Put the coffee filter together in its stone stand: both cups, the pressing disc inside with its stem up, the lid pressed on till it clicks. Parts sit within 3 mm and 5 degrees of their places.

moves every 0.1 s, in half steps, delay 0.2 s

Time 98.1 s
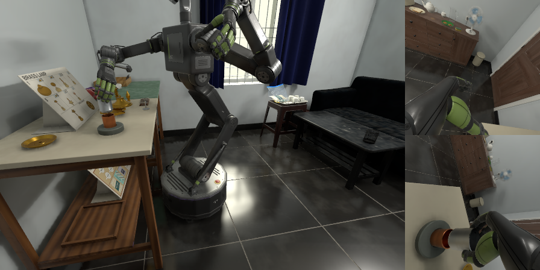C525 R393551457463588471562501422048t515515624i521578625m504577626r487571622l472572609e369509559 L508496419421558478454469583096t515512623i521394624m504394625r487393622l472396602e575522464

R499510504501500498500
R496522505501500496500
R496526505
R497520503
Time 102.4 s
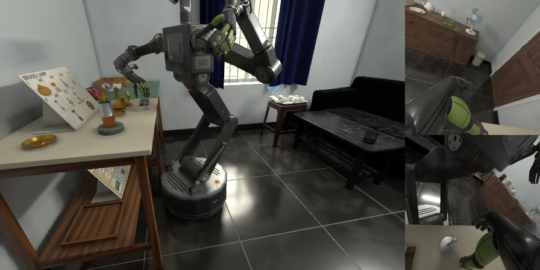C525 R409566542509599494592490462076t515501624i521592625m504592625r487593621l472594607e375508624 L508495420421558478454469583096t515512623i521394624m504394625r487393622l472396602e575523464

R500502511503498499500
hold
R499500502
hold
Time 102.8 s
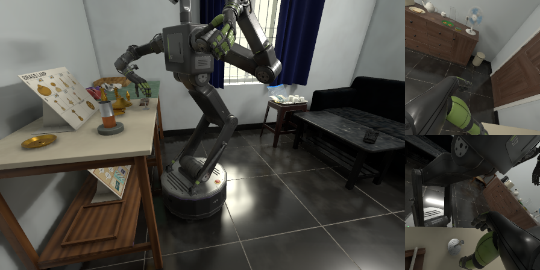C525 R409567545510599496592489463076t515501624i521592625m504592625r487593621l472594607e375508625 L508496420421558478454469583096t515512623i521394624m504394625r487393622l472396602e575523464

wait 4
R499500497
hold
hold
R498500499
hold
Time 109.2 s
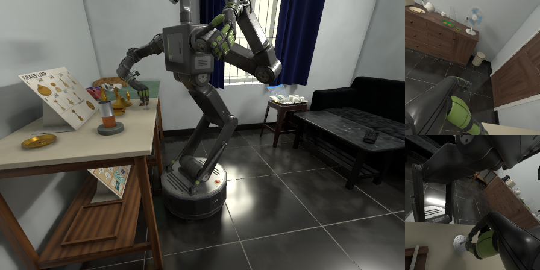C525 R410577545510599496592489463001t515534624i516557625m506543572r490540564l479539557e375512623 L508496420421558478454469583096t515512623i521394624m504394625r487393622l472396602e575523464

Rm500500497r500500497l500500498
Rm500500497r500500497l500500498
R500496500
R498480499i502489497m500500497r500501498l500501498
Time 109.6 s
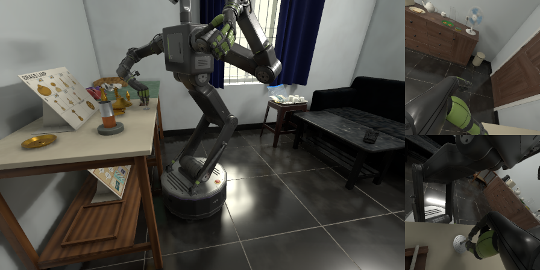C525 R410577545510599496592489463001t515535624i516557626m506544568r490540560l479539554e375512623 L508496420421558478454469583096t515512623i521394624m504394625r487393622l472396602e575523464

R497460497500502500500
R496446482500510500500m500500497r499501498
R494440464500518500500
R490446444500526500500m500501498r500501499l500501499e483488475
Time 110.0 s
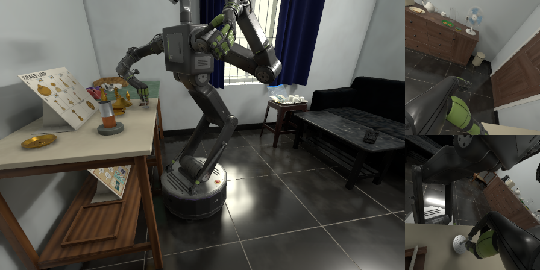C525 R410570543510599496591490460001t515534624i517557626m506544565r490541558l479540552e375510624 L508496420421558478454469583096t515512623i521394624m504394625r487393622l472396602e575523464

R486458430500532500500
R483464422500534500500
R483466420500536500500r499502499
R483466420498536499500
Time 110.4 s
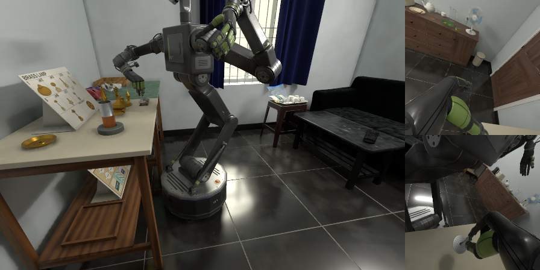C525 R407560529508599494580490441001t515534624i517557626m506545563r490541557l478541551e371509617 L508496420421558478454469583096t515512623i521394624m504394625r487393622l472396602e575523464

R483466420498536499500
R482466419500536500500
R482466419500536500500
R482464418497538501500
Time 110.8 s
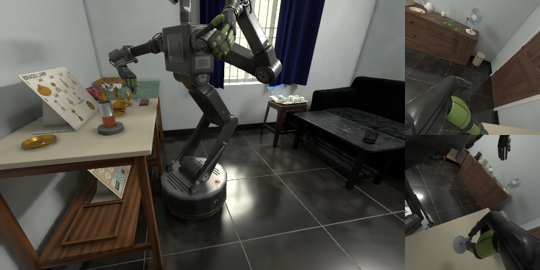C525 R404554514507599493565490424001t515534624i517557626m506545563r490543556l478541551e367509605 L508496420421558478454469583096t515512623i521394624m504394625r487393622l472396602e575523464

R483464420497538501500e488484438
R483464422500536500500e489482435
R483466422500536500500e493484430
R483466420498536499500
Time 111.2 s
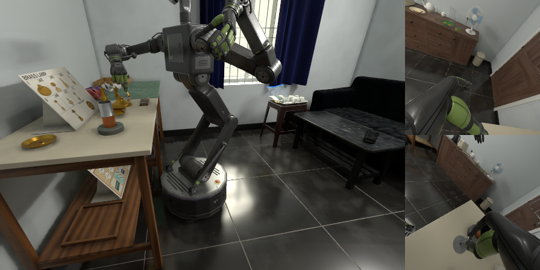C525 R400547496504599491542490410001t515534624i517557626m506545563r490543556l478541551e364506591 L508496420421558478454469583096t515512623i521394624m504394625r487393622l472396602e575523464

R483466422497538501500
R484466424499538502500
R486466425500536500500
R485468427500536500500t502511497l500501500
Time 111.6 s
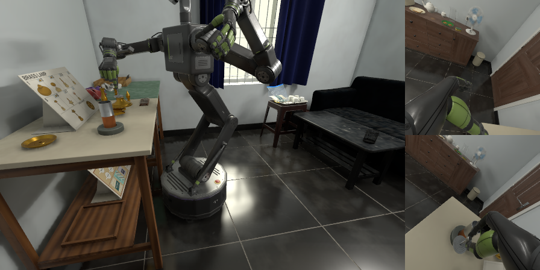C525 R396539476501600490512490401001t515534624i517557626m506545563r490543556l478541551e364503575 L508496419421558478454469583096t515512623i521394624m504394625r487393622l472396602e575523464

R486472431499536502500
R489486441497532501500
R491502452497526501500
R493516472500516500500
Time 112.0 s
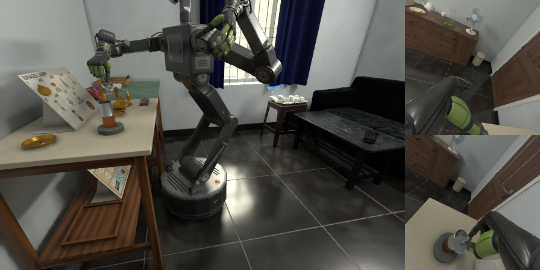C525 R393534462499600490490490401001t515535624i517557626m506545563r490543556l478542551e367500560 L508496419421558478454469583096t515512623i521394624m504394625r487393622l472396602e575522464

R498522489
R498520499499502502500
R499512502
R501504503
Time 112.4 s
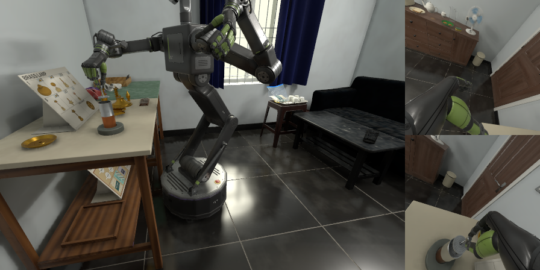C525 R392537456498600490480490403001t516535625i517557626m506545563r490543556l478542551e369502556 L508496419421558478454469583096t515512623i521394624m504394625r487393622l472396602e575522464

R501500503
hold
hold
hold
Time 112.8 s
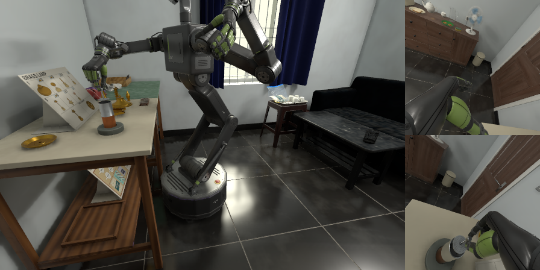C525 R392539456498599490480490403001t516535625i517557626m506545563r490543556l478542551e369502556 L508496419421558478454469583096t515512623i521394624m504394625r487393622l472396602e575522464

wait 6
R501498504
hold
hold
hold
R501510504e500498500
R500524506502500501500
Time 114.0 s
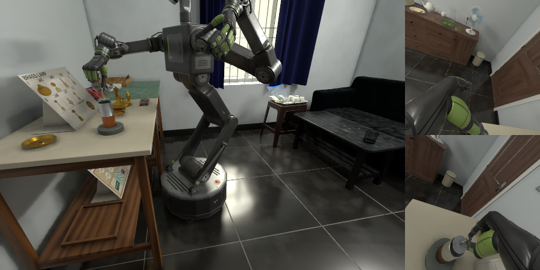C525 R392539457497599490480490403001t516535625i517557626m506545563r490543556l478542551e369502556 L508496419421558478454469583096t515512623i521394624m504394625r487393622l472396602e575522464

R500532506
R501538504501500503500
R501538503
R501536503500500500500
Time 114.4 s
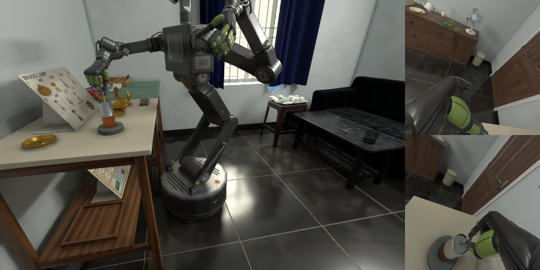C525 R392546457497600491480491402001t516535625i517557626m506545563r490543556l478542551e369505557 L508496419421558478454469583096t515512623i521394624m504394625r487393622l472396602e575522464

R499530502
R499522502
R499514502
R499508502
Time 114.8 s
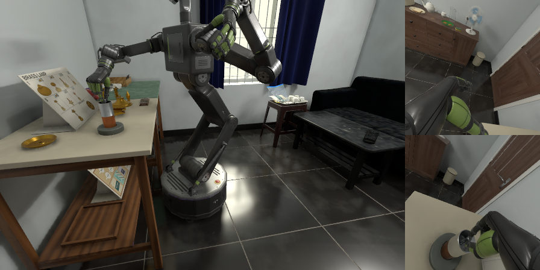C525 R392553457497600492480491402001t516535625i517557626m506545563r490543556l478542551e370509557 L508496419421558478454469583096t515512623i521394624m504394625r487393622l472396602e575522464

R501504503
hold
hold
hold
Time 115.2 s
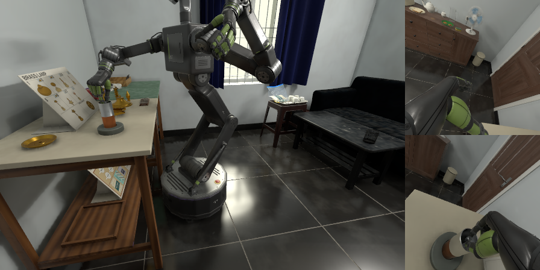C525 R392554457497600492480491402001t516535625i517557626m506545563r490543556l478542551e370510557 L508496419421558478454469583096t515512623i521394624m504394625r487393622l472396602e575522464

Rt501505498i500495498
Rt501500500i500499500
Rt500498500i500502500
Rt500496500i500504500
Rt499495500i499507499m500500502r500499502l500499501
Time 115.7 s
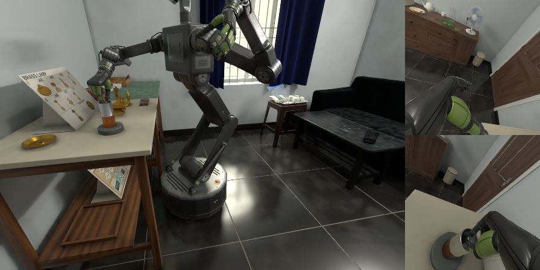C525 R392554457497600492480491402003t516533625i516558626m506545563r490543556l478542551e370510557 L508496419421558478454469583096t515512623i521394624m504394625r487393622l472396602e575522464

Rt499495500m500500504r501497503l501498505
Ri499503500m500499504r500499505l500499503
Rt499496500i499503500m500499507r500499503l501498505
Rt499495500m500500504r500500502l500500503
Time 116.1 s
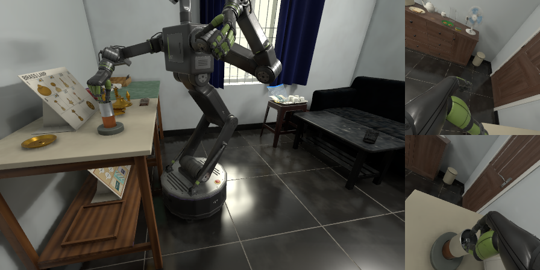C525 R392554457497600491480491402007t516531624i516562625m506545566r490541558l478541554e370510557 L508496419421558478454469583096t515512623i521394624m504394625r487393622l472396602e575522464

Rm500501504r500500502l500500502
R499488504t499497501m500500504r500499505l501499503
R499470504t500503500i500498500m500499503r500500504l501499502
R492452510t501509498i501493498m500499498r500500499l501500499
